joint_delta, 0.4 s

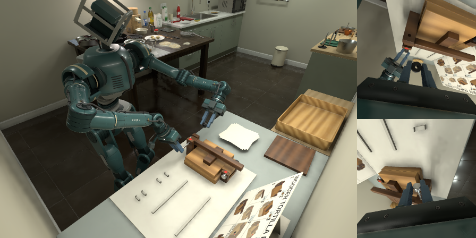R joints 98 41 -119 109 60 -44 2, 518 -127 107, 46 24 -85, -88 21 -42, 21. L joints 67 13 -45 50 -84 86 108, 591 16 193, -11 -78 -62, 99 -15 1, 26. Torso joints 468. Base. Camera 850 -778 824, -37 72 -59, 89 46 1

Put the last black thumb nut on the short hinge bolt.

R498500502506488495513496 L500500500501500500500474 B500500500
